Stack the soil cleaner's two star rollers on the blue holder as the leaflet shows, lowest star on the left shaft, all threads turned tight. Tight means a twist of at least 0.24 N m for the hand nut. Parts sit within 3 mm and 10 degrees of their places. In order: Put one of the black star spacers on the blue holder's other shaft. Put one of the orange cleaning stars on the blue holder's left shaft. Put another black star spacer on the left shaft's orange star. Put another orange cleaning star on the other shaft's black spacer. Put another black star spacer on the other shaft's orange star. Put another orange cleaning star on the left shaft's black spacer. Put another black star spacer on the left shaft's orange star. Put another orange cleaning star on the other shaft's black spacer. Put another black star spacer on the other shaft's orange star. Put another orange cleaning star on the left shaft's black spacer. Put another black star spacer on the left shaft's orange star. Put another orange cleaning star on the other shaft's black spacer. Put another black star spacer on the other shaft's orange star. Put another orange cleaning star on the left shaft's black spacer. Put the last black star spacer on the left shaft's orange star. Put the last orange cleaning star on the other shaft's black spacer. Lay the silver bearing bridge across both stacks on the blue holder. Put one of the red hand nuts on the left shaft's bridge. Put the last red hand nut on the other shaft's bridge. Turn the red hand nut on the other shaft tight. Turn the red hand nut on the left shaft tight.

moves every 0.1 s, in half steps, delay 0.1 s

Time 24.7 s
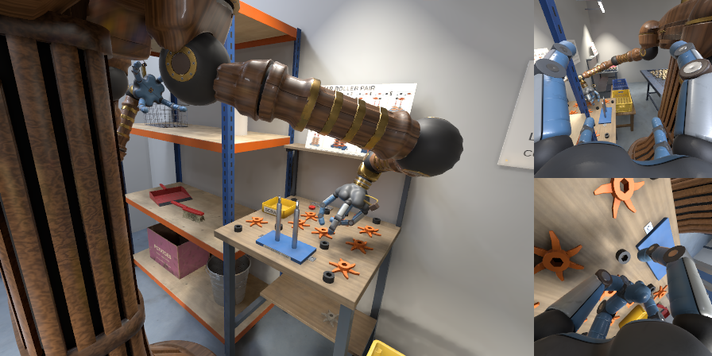C516 R566609457456589489422468553006t500522648i548500679m500548679r527502611e574518366 L398490503572496431447432449195t500610679i610500679m500390679r390500679e330580498

R494560496t500503495e491530513
R494556496500502500500e492528515
R496546497t500504494e493522512
R497534499
R496516497t500504495
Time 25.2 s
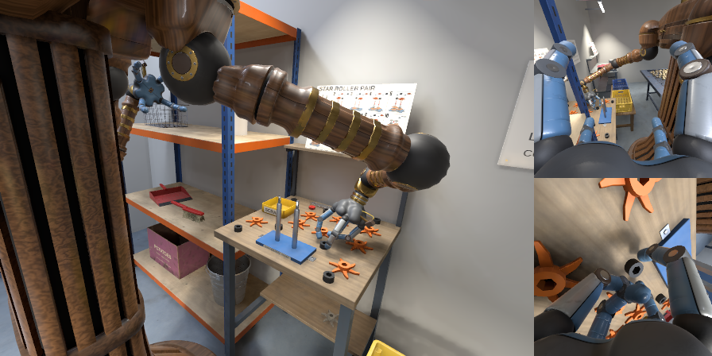C516 R565625456455589489422467554006t500522647i548500679m500548679r527501610e571527368 L398490503573496431447432449195t500610679i610500679m500390679r390500679e331580497

R499504498t500504494
hold
hold
Rt500503495i496500501m500496501
hold
Rt500504494i496500501m500496501
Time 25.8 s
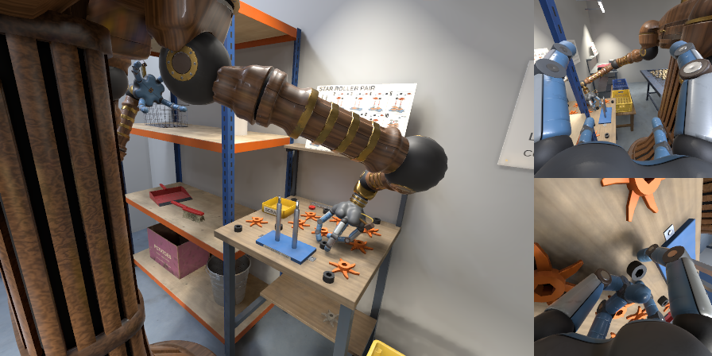C516 R565625456456589489422468554003t500522646i545500680m500545680r527501610e571527368 L398490503572496431447432449195t500610679i610500679m500390679r390500679e331580497

Rt500504495i495500500m500495500
Ri494500500m500494500
Rt500504496i494500499m500494499
Rt500504495i493500499m500493499
Rt500503495i493500499m500493499
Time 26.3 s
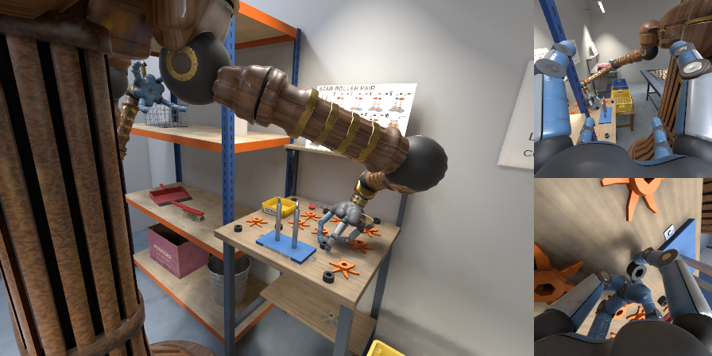C516 R565625456456589489422468554000t500522646i538500680m500538680r527502610e571527368 L398490503572496431447432449195t500610679i610500679m500390679r390500679e331580497

hold
Rt500503495
Rt500504494i495500498m500497499
Ri493500497m501496498
R499496498t500504495i492500497m501495498
